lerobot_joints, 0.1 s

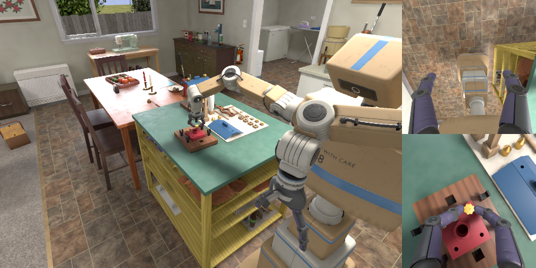R joints -24 105 -9 71 -70 -4 -70, 164 -786 81, -26 -42 -87, -85 53 0, 17, tips 0 -17 146, 0 17 146. L joints 135 -11 -120 68 -70 54 -103, 407 41 264, 0 0 -100, 0 -100 0, 126, tips 0 75 146, 0 -74 147. Torso joints 484. Base. Camera 764 242 768, -44 -72 -53, -85 53 -2
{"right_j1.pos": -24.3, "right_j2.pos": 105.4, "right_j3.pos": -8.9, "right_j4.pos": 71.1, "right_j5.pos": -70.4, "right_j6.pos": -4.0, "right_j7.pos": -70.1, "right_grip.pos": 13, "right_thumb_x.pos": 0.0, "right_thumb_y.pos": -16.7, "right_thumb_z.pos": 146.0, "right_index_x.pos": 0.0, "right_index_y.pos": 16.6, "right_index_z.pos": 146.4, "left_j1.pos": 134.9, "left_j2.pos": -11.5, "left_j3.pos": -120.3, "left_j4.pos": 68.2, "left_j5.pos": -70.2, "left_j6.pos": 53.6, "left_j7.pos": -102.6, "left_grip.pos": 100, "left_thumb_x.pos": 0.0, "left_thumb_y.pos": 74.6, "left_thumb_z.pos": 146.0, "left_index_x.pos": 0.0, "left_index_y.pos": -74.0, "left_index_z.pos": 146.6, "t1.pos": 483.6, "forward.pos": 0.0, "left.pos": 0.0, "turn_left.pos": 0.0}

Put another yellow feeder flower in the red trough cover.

{"right_j1.pos": -27.9, "right_j2.pos": 105.9, "right_j3.pos": -6.4, "right_j4.pos": 69.7, "right_j5.pos": -70.4, "right_j6.pos": -2.7, "right_j7.pos": -69.2, "right_grip.pos": 1, "right_thumb_x.pos": 0.0, "right_thumb_y.pos": -13.6, "right_thumb_z.pos": 144.9, "right_index_x.pos": 0.0, "right_index_y.pos": 11.5, "right_index_z.pos": 144.6, "left_j1.pos": 134.9, "left_j2.pos": -11.5, "left_j3.pos": -120.3, "left_j4.pos": 68.2, "left_j5.pos": -70.2, "left_j6.pos": 53.6, "left_j7.pos": -102.6, "left_grip.pos": 100, "left_thumb_x.pos": 0.0, "left_thumb_y.pos": 74.6, "left_thumb_z.pos": 146.0, "left_index_x.pos": 0.0, "left_index_y.pos": -74.0, "left_index_z.pos": 146.6, "t1.pos": 483.6, "forward.pos": 0.0, "left.pos": 0.0, "turn_left.pos": 0.0}
